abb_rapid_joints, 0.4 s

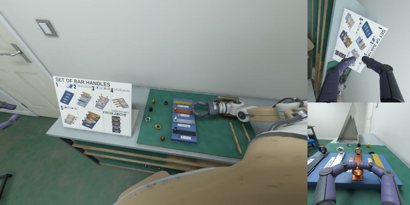R joints 14 66 -67 59 29 66 156, 363 -418 880, 55 81 -21, 83 -56 0, 2, tips 0 -11 129, 0 7 130. L joints 121 71 -108 119 -46 7 -46, 462 273 1130, 55 -51 -67, 77 0 64, 14, tips 0 16 146, 0 -15 147. Torso joints 543. Base. Head -26 49. Camera 86 -33 1410, 59 -29 -75, -44 -90 0
T_ROB_R: MoveAbsJ [14.4,66.1,-66.5,59.0,29.1,66.3,156.3], vmax, fine, tool0;
T_ROB_R: g_MoveTo 1.8;
T_ROB_R: Set_thumb [0.0,-11.0,129.4];
T_ROB_R: Set_index [0.0,7.4,129.9];
T_ROB_L: MoveAbsJ [120.7,70.8,-107.7,118.8,-46.3,6.6,-46.4], vmax, fine, tool0;
T_ROB_L: g_MoveTo 13.8;
T_ROB_L: Set_thumb [0.0,15.6,145.8];
T_ROB_L: Set_index [0.0,-14.8,146.7];
Set_torso [543.3];
Set_base [0.0,0.0,0.0];
Set_head [-25.9,48.7];

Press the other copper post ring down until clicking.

T_ROB_R: MoveAbsJ [14.4,65.2,-66.4,57.8,28.7,66.8,156.2], vmax, fine, tool0;
T_ROB_R: g_MoveTo 0.5;
T_ROB_R: Set_thumb [0.0,6.1,117.3];
T_ROB_R: Set_index [0.0,-18.6,110.3];
T_ROB_L: MoveAbsJ [120.8,70.6,-107.7,118.6,-46.4,6.7,-46.3], vmax, fine, tool0;
T_ROB_L: g_MoveTo 13.7;
T_ROB_L: Set_thumb [0.0,15.7,145.8];
T_ROB_L: Set_index [0.0,-14.6,146.9];
